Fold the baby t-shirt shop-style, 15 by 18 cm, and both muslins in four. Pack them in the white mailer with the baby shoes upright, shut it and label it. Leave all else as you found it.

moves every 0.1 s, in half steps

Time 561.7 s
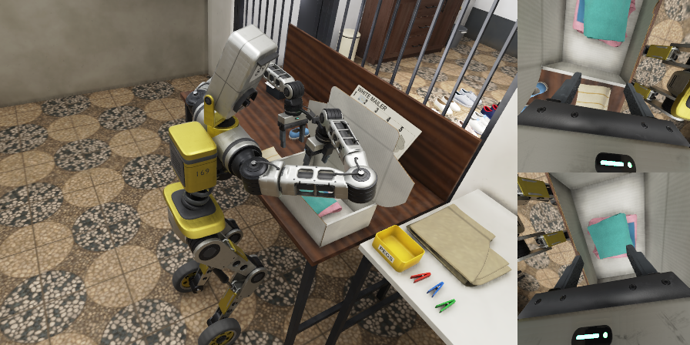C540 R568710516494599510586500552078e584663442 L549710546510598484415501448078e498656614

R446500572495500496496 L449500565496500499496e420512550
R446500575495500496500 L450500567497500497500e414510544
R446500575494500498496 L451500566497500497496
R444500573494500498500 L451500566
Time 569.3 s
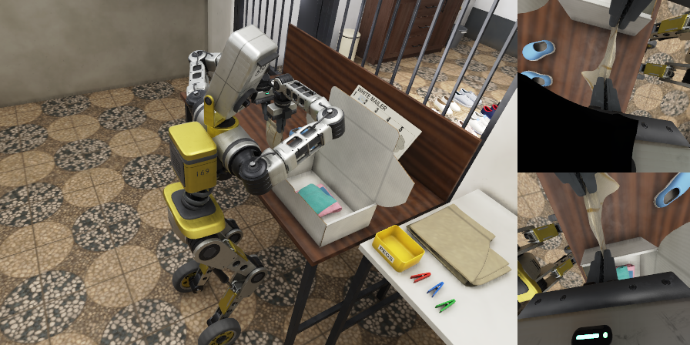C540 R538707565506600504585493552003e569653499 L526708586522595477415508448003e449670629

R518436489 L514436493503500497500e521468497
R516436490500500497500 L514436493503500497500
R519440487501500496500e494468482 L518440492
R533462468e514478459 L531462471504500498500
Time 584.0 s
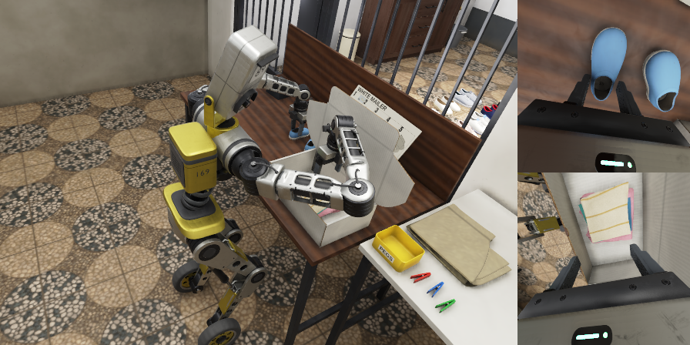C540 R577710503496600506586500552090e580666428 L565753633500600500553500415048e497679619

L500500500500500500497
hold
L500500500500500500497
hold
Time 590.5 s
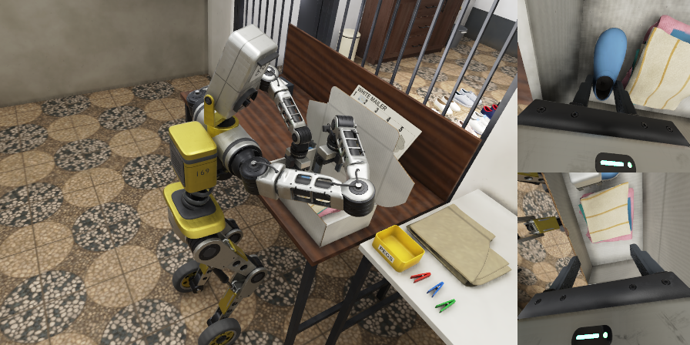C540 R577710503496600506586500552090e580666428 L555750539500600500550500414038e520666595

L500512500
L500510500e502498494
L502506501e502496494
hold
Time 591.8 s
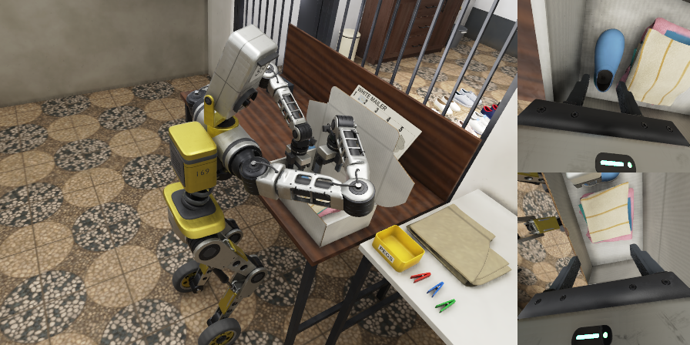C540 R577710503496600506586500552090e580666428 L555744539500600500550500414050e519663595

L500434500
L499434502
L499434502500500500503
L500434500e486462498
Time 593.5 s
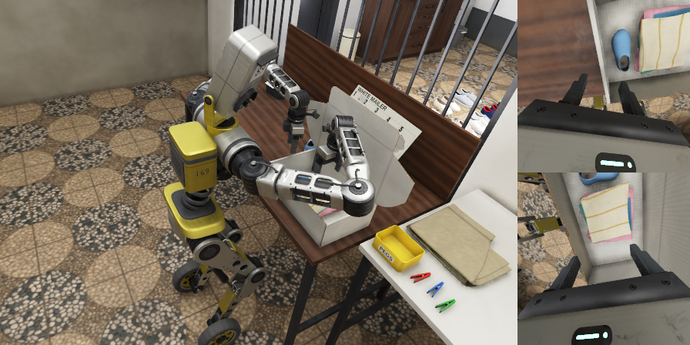C540 R577710503496600506586500552090e580666428 L549719554500600500510500400057e503653609

L484490539500534500500e466500527
L484490539500532500500
L484490539500532500500
L484490539500534500504
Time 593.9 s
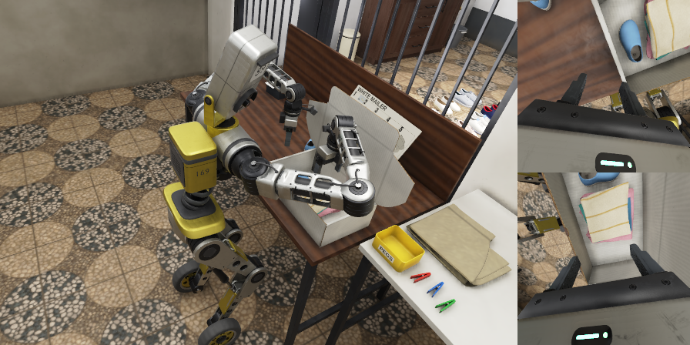C540 R577710503496600506586500552090e580666428 L546717563500600500484500401060e496654615

L486490541500534500500
L486490541500534500500
L483490541502534501500
L486492541502534501500
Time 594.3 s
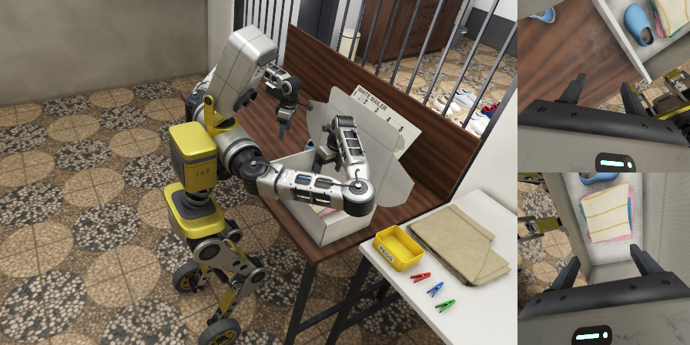C540 R577710503496600506586500552090e580666428 L542715572500600500459500409064e488656620

L496496541500532500500
L507502543500532500500e481506510
L512504545500532500500
L513502543500532500500
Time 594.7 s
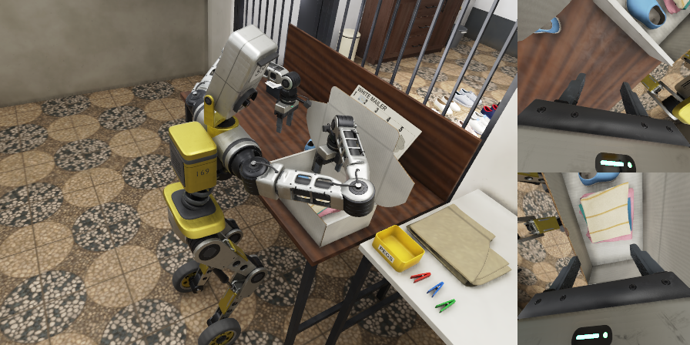C540 R577710503496600506586500552090e580666428 L543715581500600500438500421064e483658622

L513504543502534501500
L513504543501534498500
L512504545500532500500
L512504545500532500500
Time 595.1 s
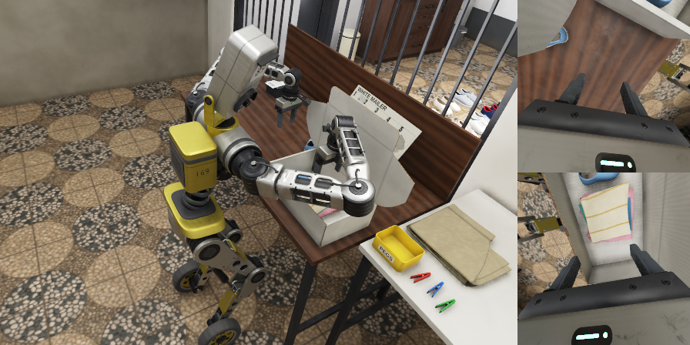C540 R577710503496600506586500552090e580666428 L545715591500600500420500439064e481661624

L513504543500534500500
L513504543501534498500
L512504545501532498500
L510504543500532500500
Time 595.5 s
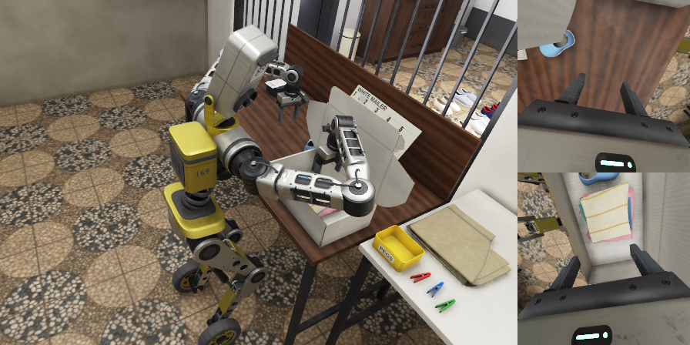C540 R577710503496600506586500552090e580666428 L548716599500600500409500458064e480664625

L512504545500534500500e500500500
L512504545500534500500
L513502543501532498500
L513504543503532500500
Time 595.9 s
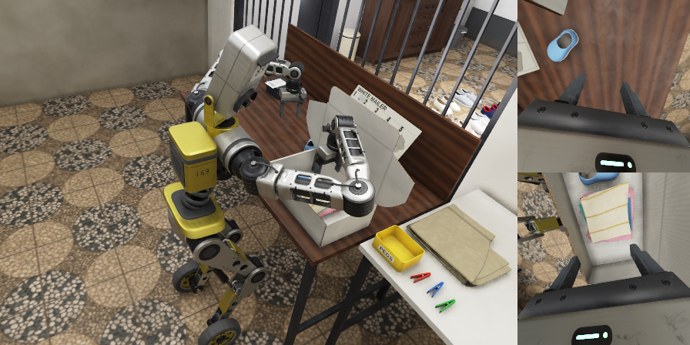C540 R577710503496600506586500552090e580666428 L550717609500600499402500482064e480664625

L512504545502534501500
L514504539500534500500
L530512521500534500500
L547520501500536500500
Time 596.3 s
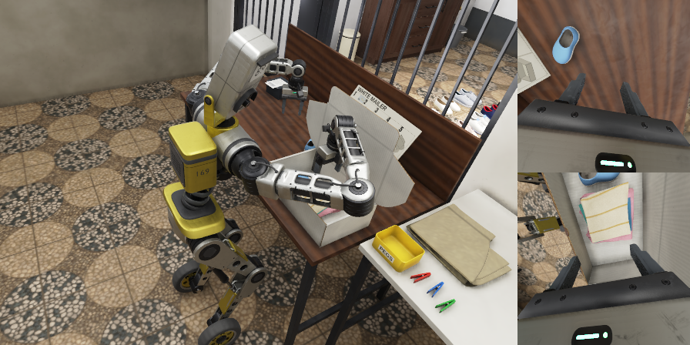C540 R577710503496600506586500552090e580666428 L554719618500600500401500511064e483666624

L555522492501536498500
L555522492501536498500
L553522493500536500500
L551522494500534500500e550506472
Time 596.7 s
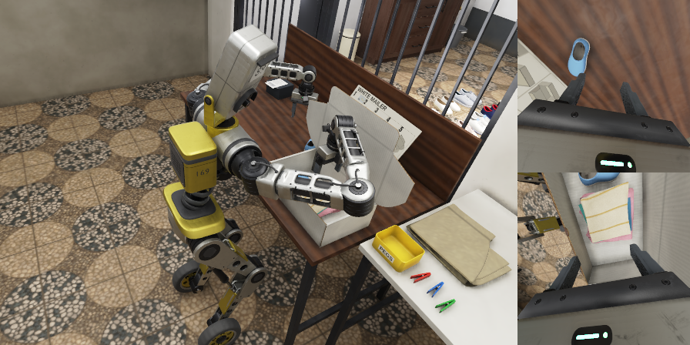C540 R577710503496600506586500552090e580666428 L566724616499600500407500538064e495669620

L531514495501522498500
hold
L500500500
hold
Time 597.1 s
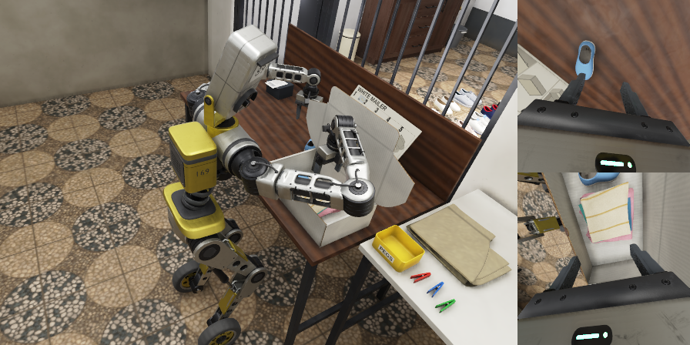C540 R577710503496600506586500552090e580666428 L570725616500600501412500547064e498669617

L504500501500502500500
L523508498500516500500
L541520493500526500500
L536528486500520500500
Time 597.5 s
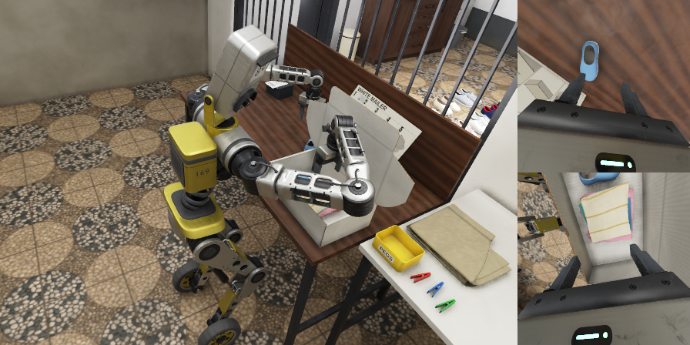C540 R577710503496600506586500552090e580666428 L574727615500600500416500554064e503671614

L520532483
L510534482
L510534479
L511534481
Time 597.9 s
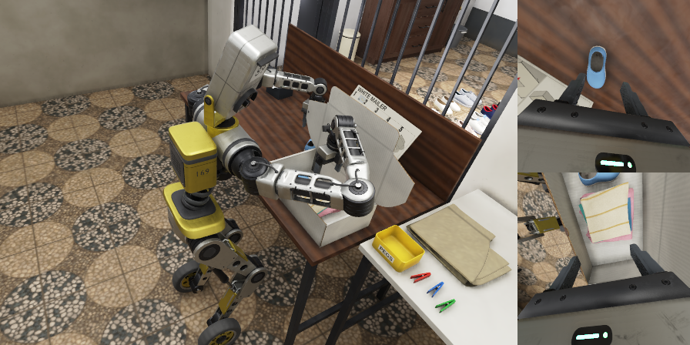C540 R577710503496600506586500552090e580666428 L579735611500600500419500559064e507675612

L510532482
L506520490
hold
hold
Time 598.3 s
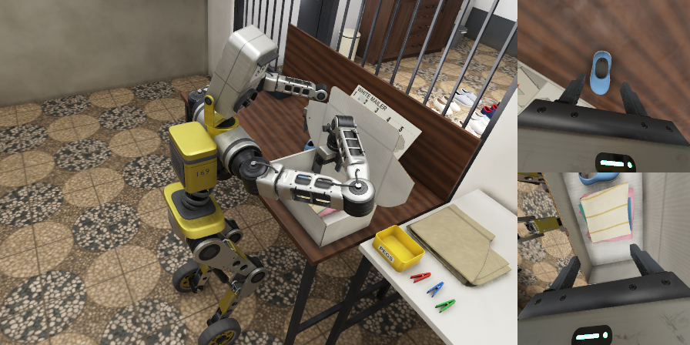C540 R577710503496600506586500552090e580666428 L580739609500600500419500558064e508677610

L504522495500496500500
L508544491500494500500
L507548492
L503540497500498500500e505516494
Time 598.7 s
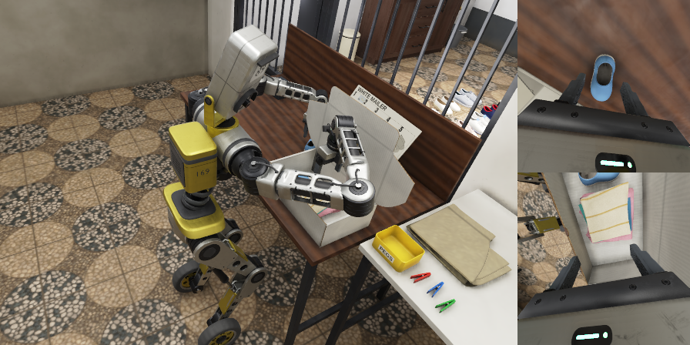C540 R577710503496600506586500552090e580666428 L581746607500600500417500556064e510681609

L500538500e508512494
L500536500
L500522500
hold
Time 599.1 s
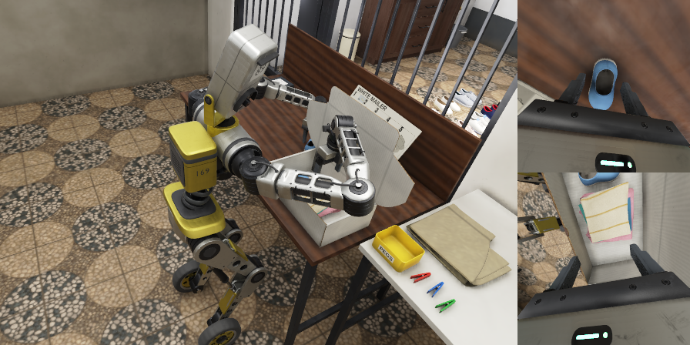C540 R577710503496600506586500552090e580666428 L581753607500600500417500556064e511684608

hold
L500500500500500500497
hold
L500500500500500500497
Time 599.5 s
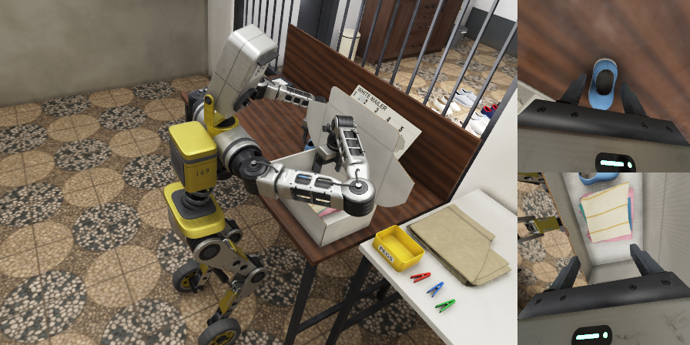C540 R577710503496600506586500552090e580666428 L581753607500600500417500556061e511684608

hold
L500500500500500500497
hold
L500500500500500500497
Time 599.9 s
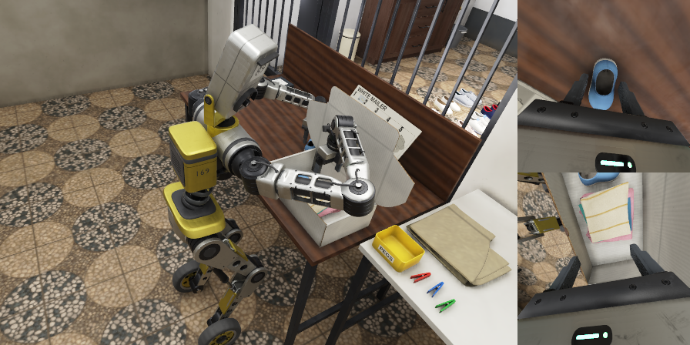C540 R577710503496600506586500552090e580666428 L581753607500600500417500556055e511684608

hold
L500500500500500500497
hold
L500500500500500500497
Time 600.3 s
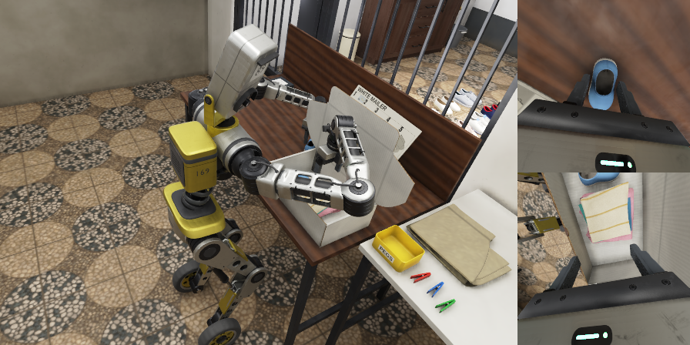C540 R577710503496600506586500552090e580666428 L581753607500600500417500556049e511684608

hold
L500500500500500500497
hold
L501500498500500500497
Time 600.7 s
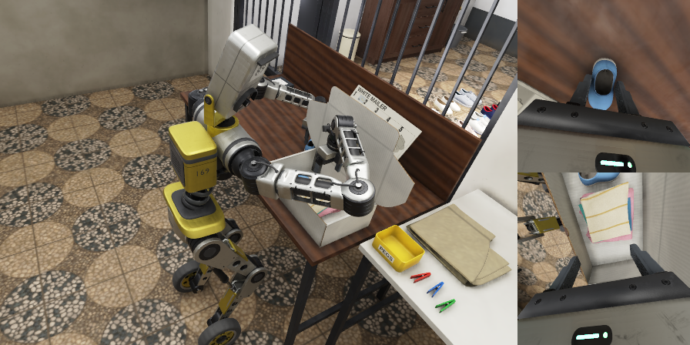C540 R577710503496600506586500552090e580666428 L581753607500600500417500556043e511684608

hold
L500500500500500500497
hold
L499500502500500500497
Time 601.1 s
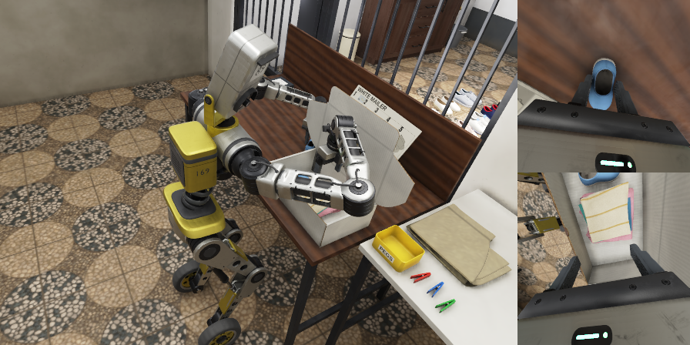C540 R577710503496600506586500552090e580666428 L581753607500600500417500556040e511684608

L500498500500500500497
L500498500500500500497
L500500500500500500497
L500498500
L500486503500500500497
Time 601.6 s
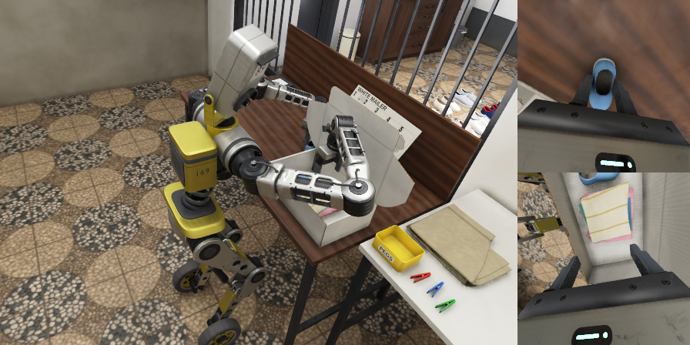C540 R577710503496600506586500552090e580666428 L581753607500600500417500556039e511684608

L500474503
L497470503
L499472502500500500497
L499482502
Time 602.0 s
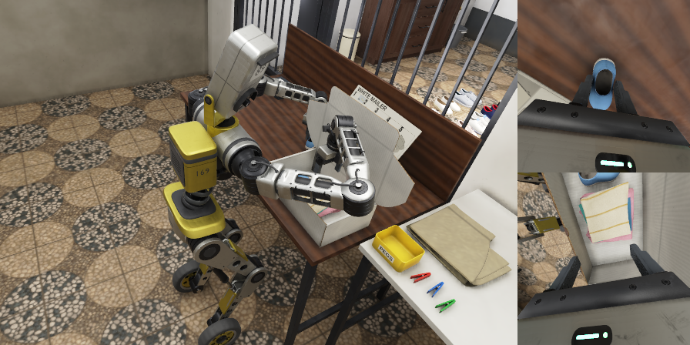C540 R577710503496600506586500552090e580666428 L581747608500600500417500556039e510681609

hold
L500498500
hold
hold
hold
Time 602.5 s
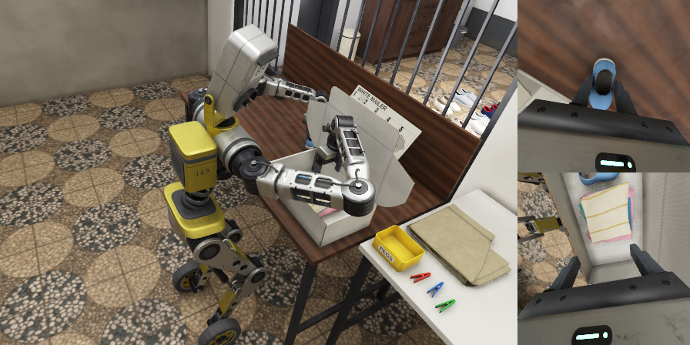C540 R577710503496600506586500552090e580666428 L581746608500600500417500556039e510680609

R505496491500500500492 L488478516
R510492482500500500485 L475454532
R513490479 L469444539
R513492479500500500492 L470446538
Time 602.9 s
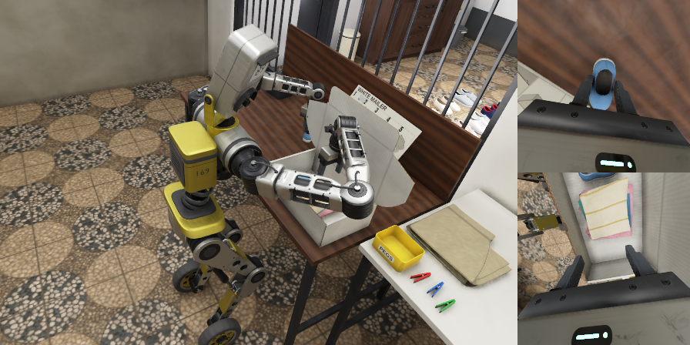C540 R578709501496600506586500552075e578666426 L577740612500600500417500556039e505677613

R511492481 L470446538e469466521
R510492479500500500493 L471446536
R511492478 L470446538
R513492479 L467448532
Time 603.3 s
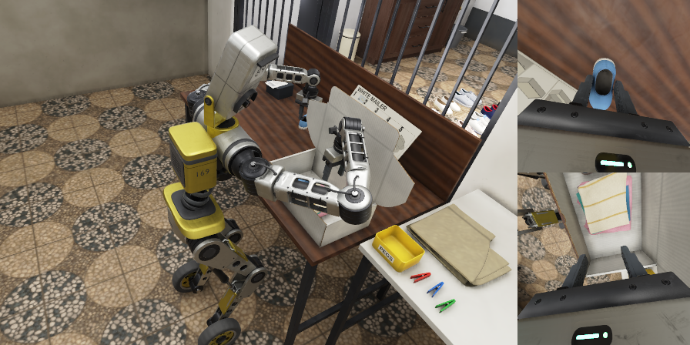C540 R581707495496600506586500552060e576667422 L570727622500600500417500556039e498670618

R512492484498500499500 L455462506500504500500
R510490485 L442478479500510500500
R509490484498500499500 L434484466500512500500
R509490484498500499500 L432484465500512500500e437488524
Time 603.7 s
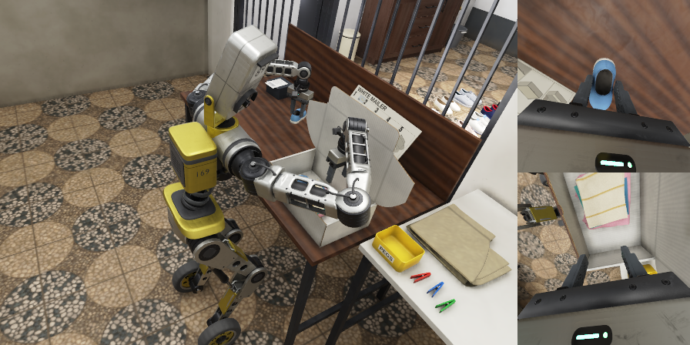C540 R584705492497600505586500552060e575667420 L558720619500600500420500561039e486668624

R509492484 L432484465499512502500
R509492484498500499500 L432484465499512502500
R510492485 L434486464499512502500
R509490487498500499500 L435484465500512500500
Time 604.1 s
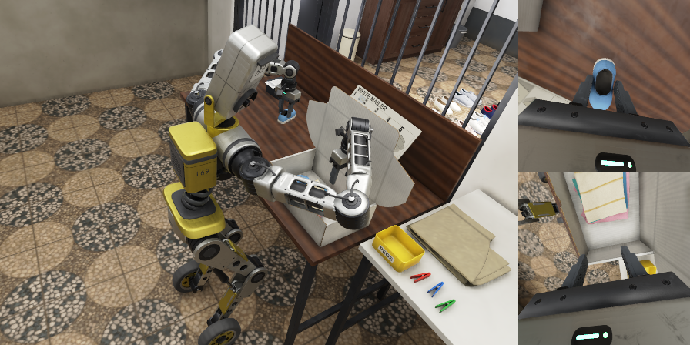C540 R586703489497600505586500552060e574667418 L545717613500600500426500567039e473667627

R509490484496500499500 L434484466500512500500
R509492484 L439484463499512502500e456494505
R509492487500500497500 L472488444499512502500e493488499
R508492488501500496500 L506494423499510502500e535486493
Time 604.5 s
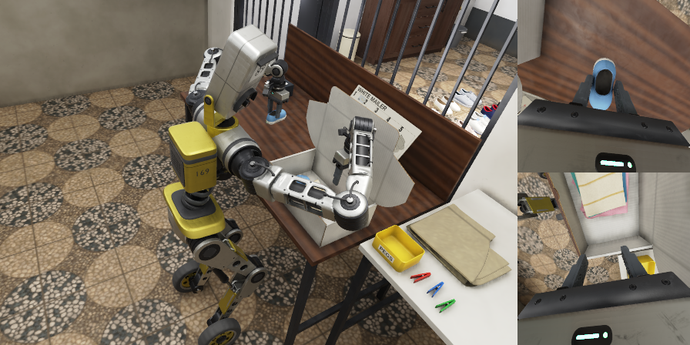C540 R588701485499600503586500552060e573667416 L532714602501600500433500574039e465665628

R508492488501500496500 L521496415499512502500e555484489
R508490488500500497500 L522496413500512500500e561482484
R508490488498500496500 L522496413500512500500e565482480
R508492488500500494500 L521496415500512500500
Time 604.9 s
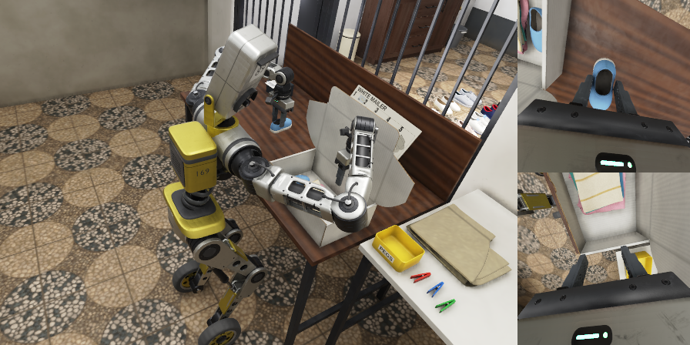C540 R589699483501600503585497552060e572667415 L536713586500600501439500579039e478662625

R508492488501500496500 L522496416500512500500
R505490488501500496500 L522494416500512500500
R506490490 L524494415497512500500
R506492490500500497500 L521496420497510500500e559482459
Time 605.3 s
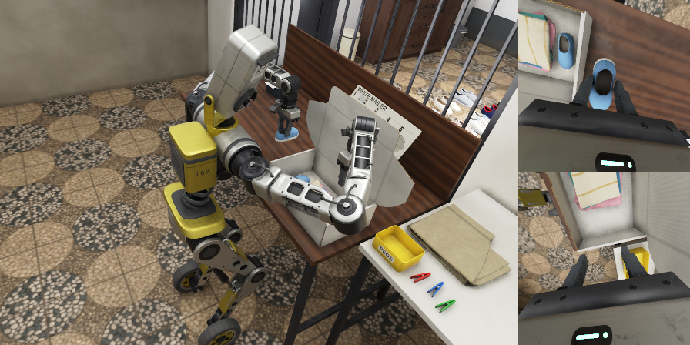C540 R591697480505600504585494552060e571667413 L542712565500600500447500585039e494659618

R504496493500500497500 L512498452500506500500e536488473
L503498484e511494491
hold
hold
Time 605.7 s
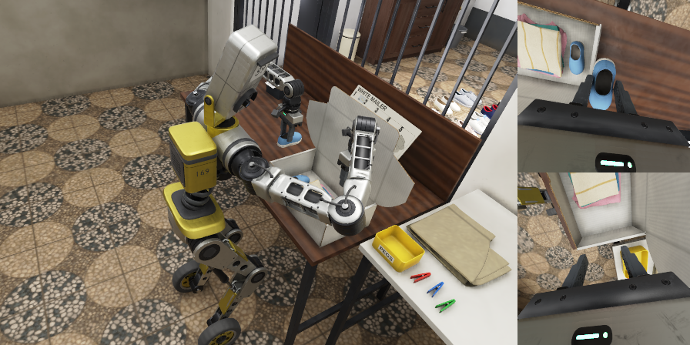C540 R591696479506600504585493552060e570667412 L543712558500600500449500586039e498657614

hold
B500500497
B499500492
B498500485
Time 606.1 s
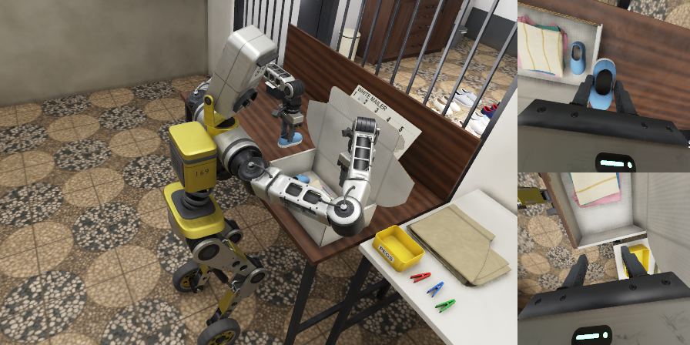C540 R591696477506600503586493550060e569667411 L544712557500600500451500587039e499657614

B497500479
B497500474
R501500498 B497500469
L501500498 B496500463
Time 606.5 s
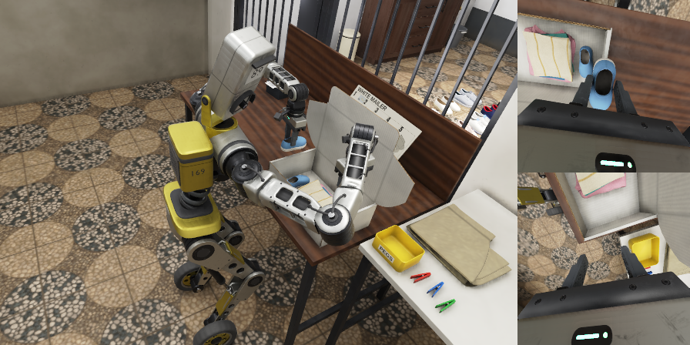C540 R588696468506600503589493544060e561667404 L547712552500600500457500590039e507657611

B495500457
R498498499 B495500452
B494501448
R500500500 B493501443
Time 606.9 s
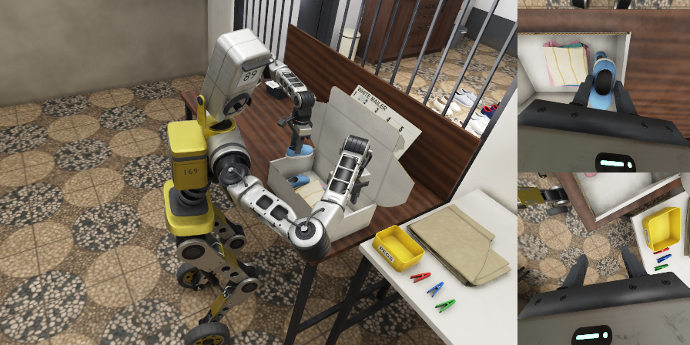C540 R580696451507600502595493531060e544667391 L552712539500600500471500596039e520657604

B493500439
R498500499 B493500435
B492500431
L500500500 B492501428
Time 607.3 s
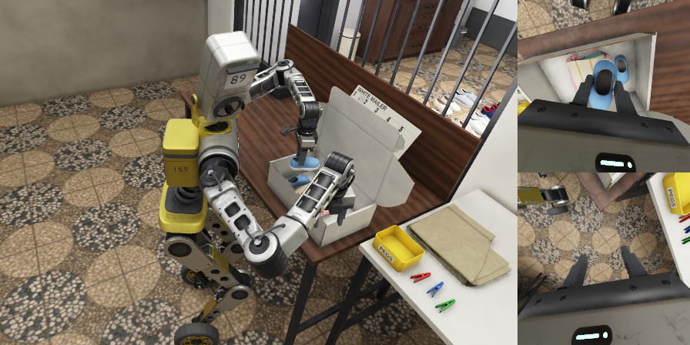C540 R565696430507600501599493511060e518667378 L555712522500600500490500600039e537657592

B492501425
B491501422
R500500500500502500500 B491500420
R498500499 B491501419
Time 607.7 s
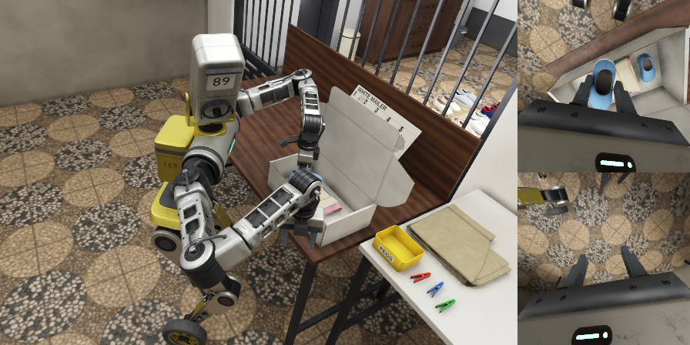C540 R539696407507600499598493484060e484667370 L554712498500600500517500599039e553657573

B491501417
B490501416
B490500415
B491501415
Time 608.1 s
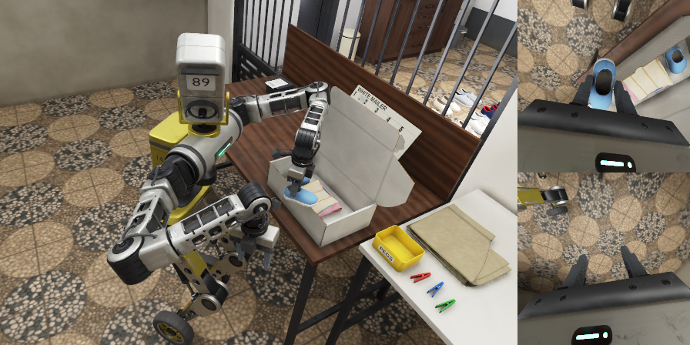C540 R513696393507600497592493462060e446667370 L548712479500600500539500592039e565657549

B491501416
L500500500 B491501417
B491500418
B491500419
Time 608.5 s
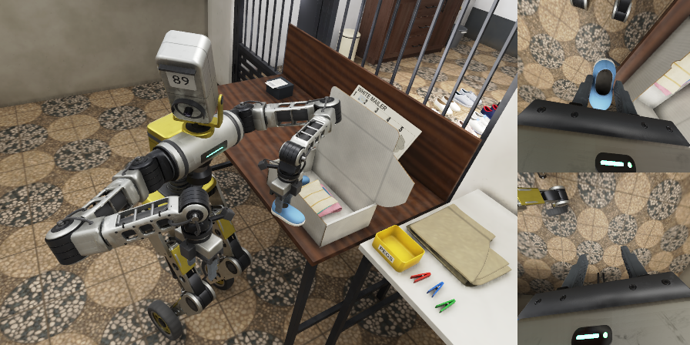C540 R476696385506600496578493437060e410667380 L534712457500600500563500577039e571657523

B491501421
B491501423
B491501426
B492500429
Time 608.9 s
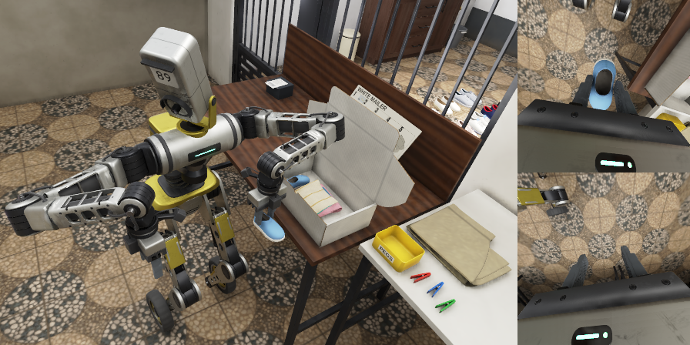C540 R450696386505600495563493423060e380667397 L521712445500600500578500563039e570657498

B493500433
B493501437
L502500501 B493501441
B494500445
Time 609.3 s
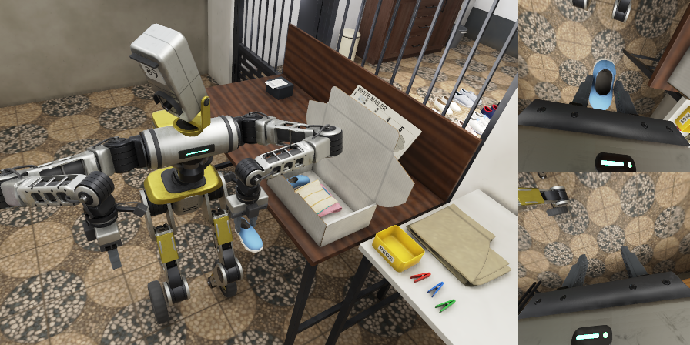C540 R425696392503600494547493412060e359667417 L506712436500600500589500546039e564657478

B495500449
B495500454
R503500500 B495500460
B496500466
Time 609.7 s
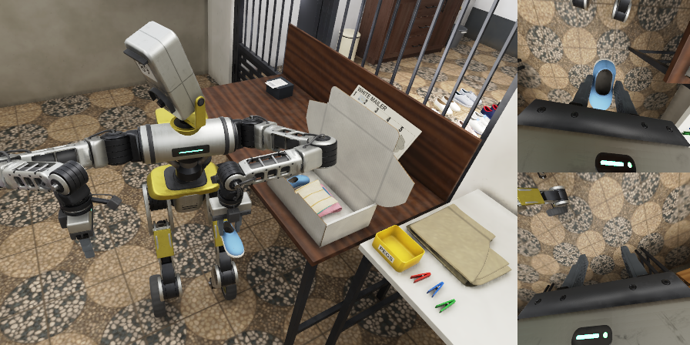C540 R406696400502600493533493406060e346667433 L493712431500600500595500532039e558657465

B497500471
R500500500500498500500 B497500476
R500500500 B498500482
R503500500 L502500501 B499500488
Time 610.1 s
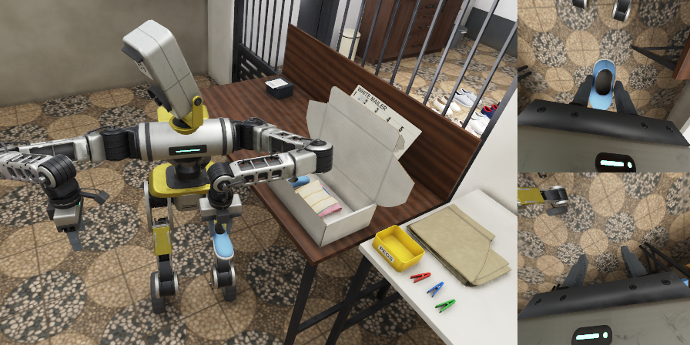C540 R399696404502600493527493404060e340667442 L488712429500600500597500526039e554657458

L503500500 B499500494
B504500499
B516500500
B531500500
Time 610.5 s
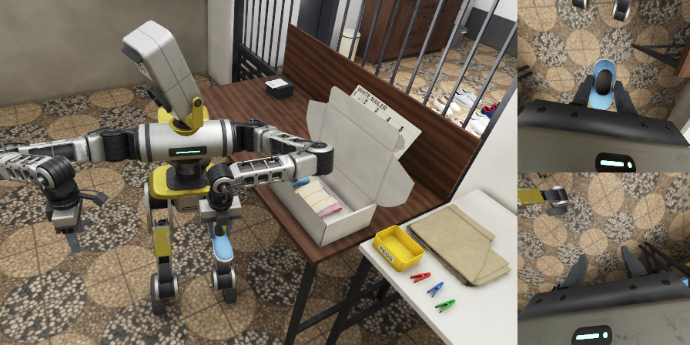C540 R399696401502600493526492404060e340667440 L488711425500600500597500525039e554657454

B544500500
B552500500
B556500499
B556500499
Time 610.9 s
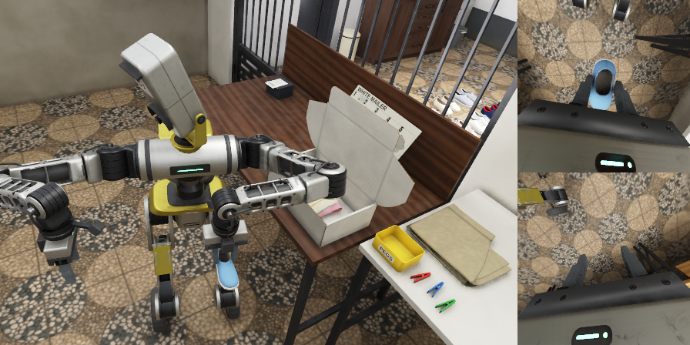C540 R405696378502600493526493404060e345667420 L494712402500600500597500525039e559657433

B551500500
B542500500
B529500500
B514500500
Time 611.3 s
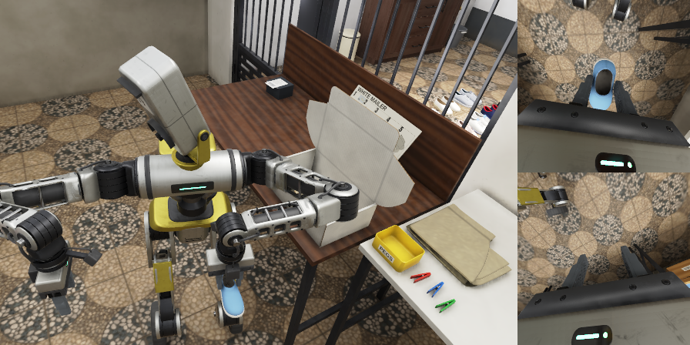C540 R408697361502600493526493404060e350667401 L498712385500600500597500525039e564657415

B502500502
B498500506
B500500512
B502500518
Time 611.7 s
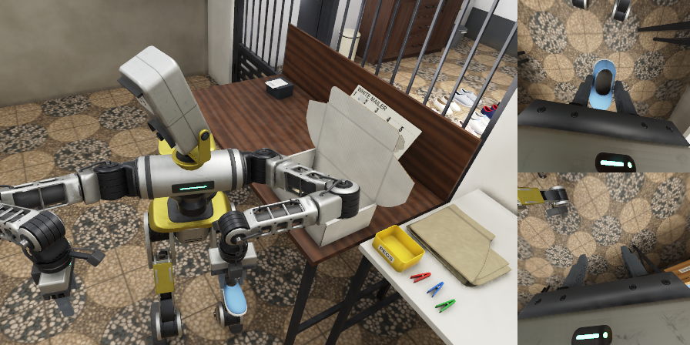C540 R411696360502600493529493405060e351667399 L500712387500600500596500527039e565657416

B504500524
B504500530
B504500535
B505500540
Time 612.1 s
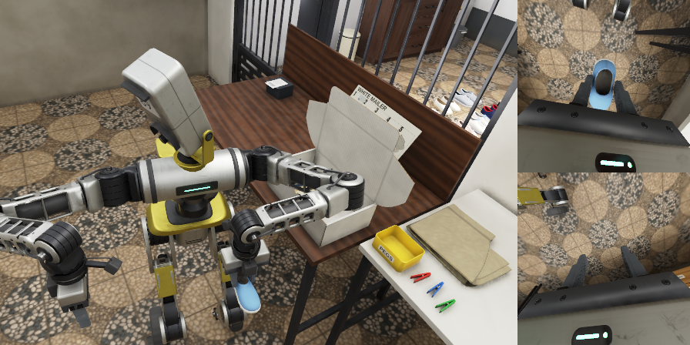C540 R422696354503600493538493408060e358667388 L508712389500600500593500536039e569657424

L502500501 B506500545
R501500498 B506501550
B506501555
B506500560
